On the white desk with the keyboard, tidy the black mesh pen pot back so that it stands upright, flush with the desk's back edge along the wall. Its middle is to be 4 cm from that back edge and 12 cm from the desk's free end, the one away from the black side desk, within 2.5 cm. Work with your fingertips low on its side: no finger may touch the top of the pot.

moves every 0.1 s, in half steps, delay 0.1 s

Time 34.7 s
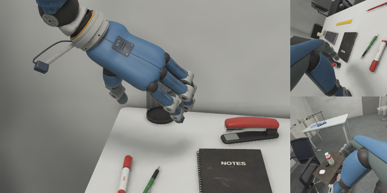C529 R421618343573567489481505402153t526483696i537667699m507668700r478668694e330481368 L500641494524586545412500547129t526503698i537348700m507348699r478347694e439483445

hold
hold
L496498502
hold
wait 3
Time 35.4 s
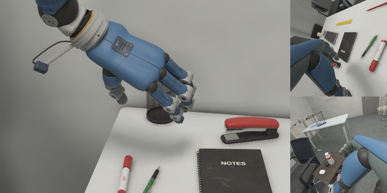C529 R421618343573567489481505402153t526483696i537667699m507668700r478668694e330481368 L499641494524586545412500547129t526503698i537348700m507348699r478347694e439483445

hold
hold
hold
hold
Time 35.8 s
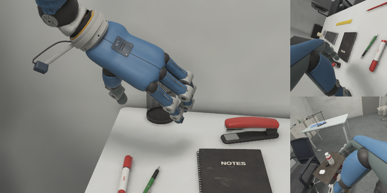C529 R421618343573567489481505402153t526483696i537667699m507668700r478668694e330481368 L499641494524586545412500547129t526503698i537348700m507348699r478347694e439483445

hold
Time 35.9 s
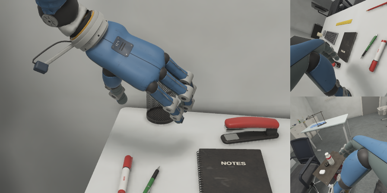C529 R421618343573567489481505402153t526483696i537667699m507668700r478668694e330481368 L499641494524586545412500547129t526503698i537348700m507348699r478347694e439483445

hold
hold
hold
hold
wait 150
done
